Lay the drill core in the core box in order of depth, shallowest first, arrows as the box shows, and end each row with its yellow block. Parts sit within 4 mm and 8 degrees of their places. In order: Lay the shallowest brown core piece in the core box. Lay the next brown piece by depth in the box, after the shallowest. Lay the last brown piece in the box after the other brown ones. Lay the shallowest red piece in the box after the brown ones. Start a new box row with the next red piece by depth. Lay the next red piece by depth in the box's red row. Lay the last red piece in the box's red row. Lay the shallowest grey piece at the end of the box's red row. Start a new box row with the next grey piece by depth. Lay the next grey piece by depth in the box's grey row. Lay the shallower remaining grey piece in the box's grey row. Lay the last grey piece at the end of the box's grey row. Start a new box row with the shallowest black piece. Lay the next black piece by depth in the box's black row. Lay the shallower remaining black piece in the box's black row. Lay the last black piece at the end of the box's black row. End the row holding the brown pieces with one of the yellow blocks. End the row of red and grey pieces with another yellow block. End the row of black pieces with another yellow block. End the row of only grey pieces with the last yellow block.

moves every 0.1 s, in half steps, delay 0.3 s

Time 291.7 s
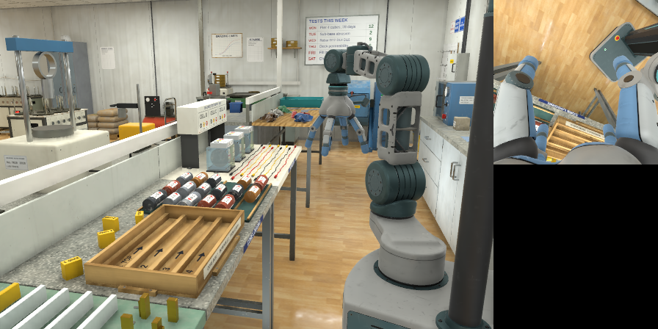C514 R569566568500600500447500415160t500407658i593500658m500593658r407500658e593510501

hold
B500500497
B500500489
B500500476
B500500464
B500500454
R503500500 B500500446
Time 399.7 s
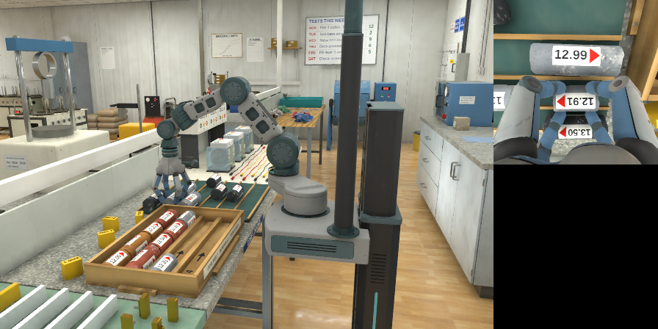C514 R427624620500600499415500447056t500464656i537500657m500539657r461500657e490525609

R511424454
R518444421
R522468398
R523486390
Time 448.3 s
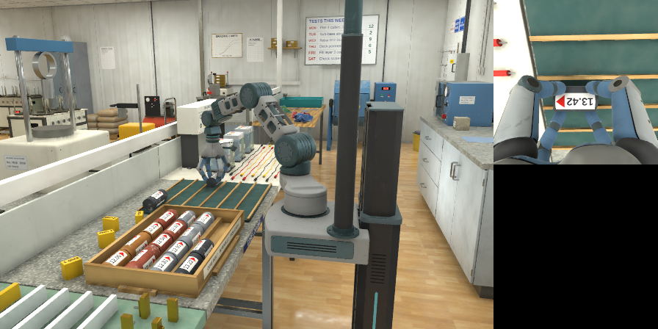C514 R462623687500600500413500450056t500464655i537500657m500539656r461500657e508531638

R504452409498500499500
R507474396
R508492392498500496500
R508498389
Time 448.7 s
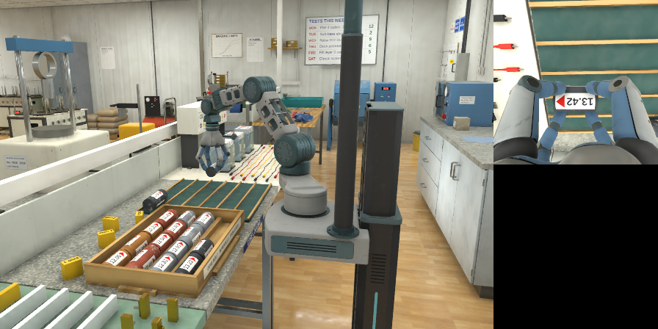C514 R462609681500600500413500450056t500464655i537500657m500539656r461500657e512524632

R507498387498498496500
R508498389e531482458
R508498389497500497500
R510498390497500497500
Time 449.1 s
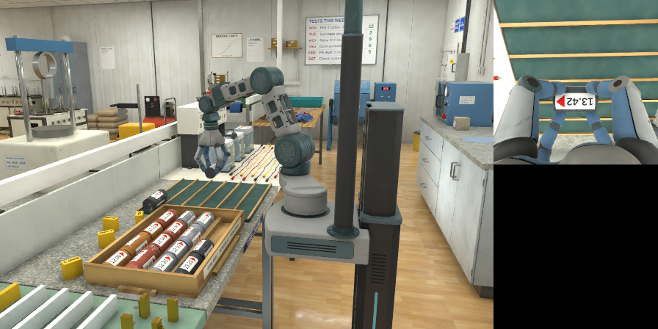C514 R463606658502600500413502450056t500464655i537500657m500539656r461500657e518516619

R507498390
R505500389498498496500
R508498389
R507498387497500497500
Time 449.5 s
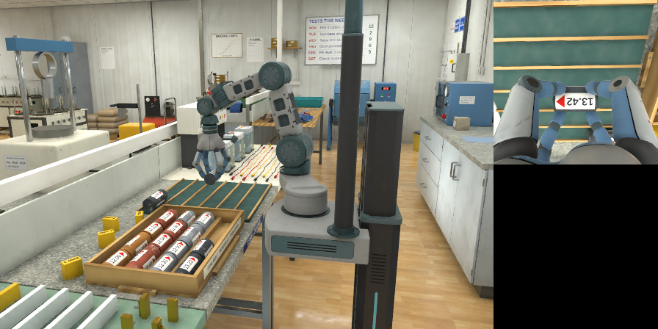C514 R465606634503600500414503450056t500464655i537500657m500539656r461500657e524512610

R508498389497500497500
R508498389
R507498387498500496500
R507498387
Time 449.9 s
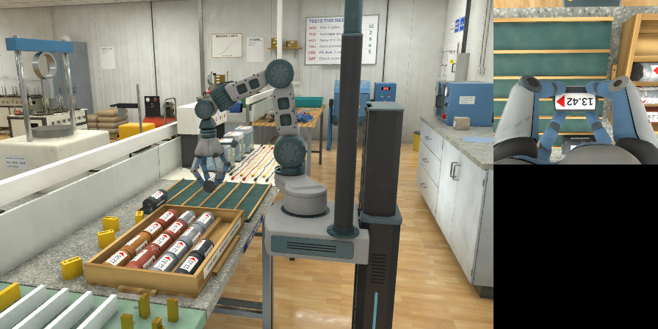C514 R466606610505600499414504449056t500464655i537500657m500539656r461500657e528510603

R507500390497498497500
R507500390497498497500
R508498389498500496500
R507498387
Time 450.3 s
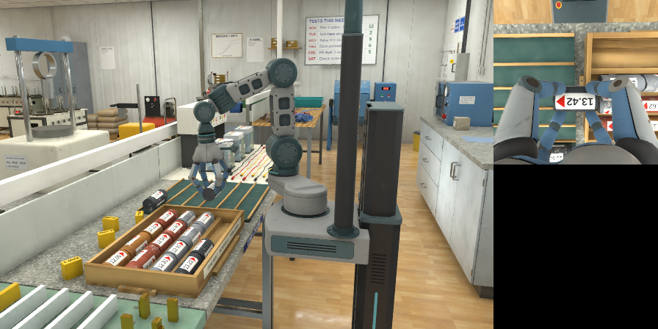C514 R468606590507600499414506449056t500464655i537500657m500539656r461500657e527510600

R507498390497498497500
R507498390497498497500t500522492i462501480r539501480
R507500390497500497500
R507506393497500497500
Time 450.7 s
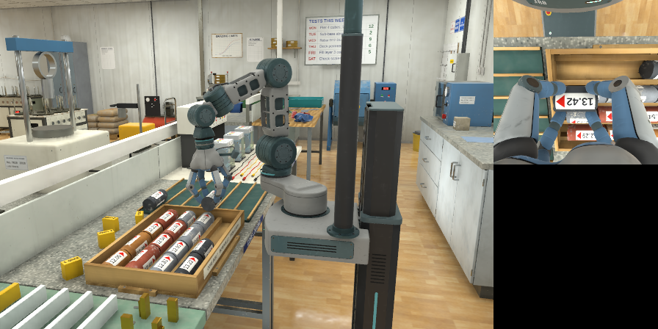C514 R469606566509600499414507449056t500464655i537500657m500539656r461500657e520510596

R506514413
R504522440
R502520467498500499500
R501510490
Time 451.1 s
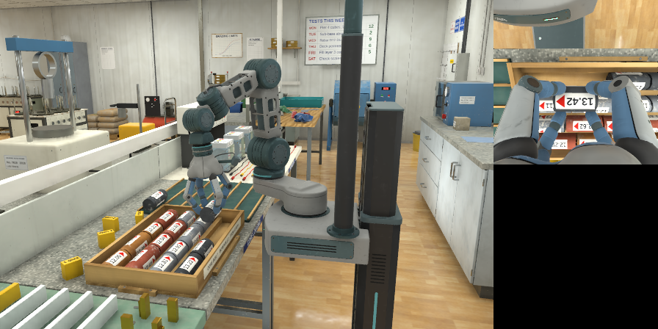C514 R471607540511599498415508448056t500464656i537500657m500539656r461500657e510510586

R500502500
hold
hold
R497516500e493508496
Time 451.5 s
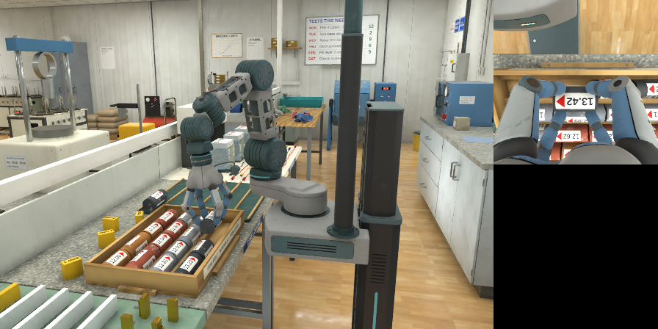C514 R471611531512599497415509448056t500464656i537500657m500539656r462500656e505511580

R497536497e485512484
R497548495e478512476
R497548492e478510476
R500538494e481510479
